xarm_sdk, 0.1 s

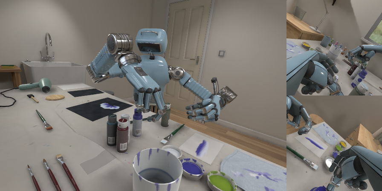R 743 -45 107, -12 -15 -98, 65 74 -19, 37, tips 14 61 127, 26 115 127, 7 115 127, -9 63 71, -21 61 63. L 635 142 82, -19 -92 -34, -98 21 0, 62, tips 16 -50 128, 26 -128 127, 7 -128 127, -9 -63 72, -21 -60 63. Camera 1194 -70 293, -96 3 -27, 1 100 7
right.set_servo_cartesian([743.2, -44.7, 107.2, -168.9, 0.4, 138.7])
right.set_gripper_position(294)
right.move_thumb(14.3, 61.1, 126.9)
right.move_index(25.6, 115.2, 127.4)
right.move_middle(7.0, 114.9, 126.9)
right.move_ring(-9.4, 63.0, 71.4)
right.move_little(-20.8, 60.8, 62.9)
left.set_servo_cartesian([635.3, 142.2, 81.9, -179.9, -70.0, -101.9])
left.set_gripper_position(487)
left.move_thumb(16.3, -49.7, 127.9)
left.move_index(25.7, -128.3, 127.3)
left.move_middle(6.6, -127.9, 127.2)
left.move_ring(-9.2, -62.8, 71.6)
left.move_little(-20.5, -60.3, 63.2)

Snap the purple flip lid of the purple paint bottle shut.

right.set_servo_cartesian([742.7, -44.6, 90.1, -169.6, -0.1, 138.7])
right.set_gripper_position(282)
right.move_thumb(16.8, 63.6, 126.9)
right.move_index(25.5, 115.4, 127.4)
right.move_middle(6.8, 115.4, 126.9)
right.move_ring(-9.4, 63.1, 71.6)
right.move_little(-20.4, 61.1, 63.0)
left.set_servo_cartesian([636.0, 142.9, 80.6, -180.2, -70.0, -101.6])
left.set_gripper_position(489)
left.move_thumb(16.3, -49.8, 127.9)
left.move_index(25.7, -128.7, 127.4)
left.move_middle(6.9, -128.1, 127.2)
left.move_ring(-9.5, -63.2, 71.5)
left.move_little(-19.7, -60.4, 63.1)
